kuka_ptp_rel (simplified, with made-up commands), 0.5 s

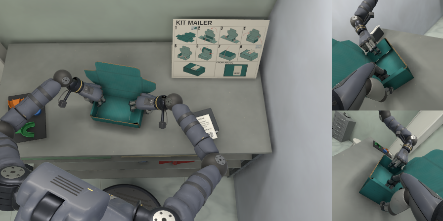R joints 55 26 -73 74 107 -50 -68, 530 4 42, 2 26 -97, -5 96 26, 42, tips 15 22 125, 23 78 126, 6 78 125, -10 40 61, -22 39 59. L joints 39 44 -46 85 89 -69 -63, 514 206 39, 2 -2 -100, -10 99 -2, 3, tips 15 -33 124, 23 -51 124, 6 -51 124, -10 -43 56, -22 -41 51. Torso joints 775. Base. Camera 80 -228 1314, 35 9 -93, 26 -96 1

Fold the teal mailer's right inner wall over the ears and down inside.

R: PTP_REL {A1 6.68, A2 -1.19, A3 -6.84, A4 2.78, A5 -9.77, A6 -2.92, A7 13.59}
R: GRIP(32.1)
R: SET_thumb({thumb_x 0.2, thumb_y 7.5, thumb_z 0.0})
R: SET_index({index_x 0.5, index_y 0.3, index_z -1.0})
R: SET_middle({middle_x 1.3, middle_y 0.5, middle_z 0.0})
L: PTP_REL {A1 -0.02, A2 0.04, A3 -0.05, A4 0.34, A5 -0.17, A6 0.07, A7 0.31}
L: GRIP(0.0)
SET_base({forward 0.0, left 0.0, turn_left 0.05})
